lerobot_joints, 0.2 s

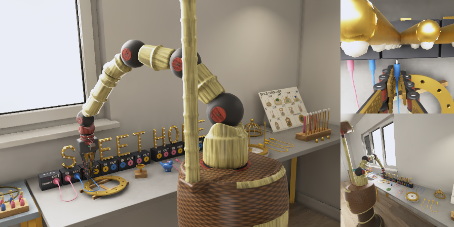R joints -26 42 28 69 -2 37 28, 657 304 46, 6 0 -100, 0 -100 0, 10. Torso joints 244. Base. Camera -812 771 671, 82 -52 -22, -54 -84 -3
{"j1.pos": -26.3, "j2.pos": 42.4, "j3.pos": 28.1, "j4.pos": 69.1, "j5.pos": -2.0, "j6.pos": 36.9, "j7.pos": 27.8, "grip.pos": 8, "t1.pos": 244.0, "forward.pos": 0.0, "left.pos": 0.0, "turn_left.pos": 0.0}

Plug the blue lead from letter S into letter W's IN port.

{"j1.pos": -26.3, "j2.pos": 43.4, "j3.pos": 27.4, "j4.pos": 68.0, "j5.pos": -2.6, "j6.pos": 38.5, "j7.pos": 28.3, "grip.pos": 0, "t1.pos": 244.0, "forward.pos": -0.1, "left.pos": 0.0, "turn_left.pos": 0.0}
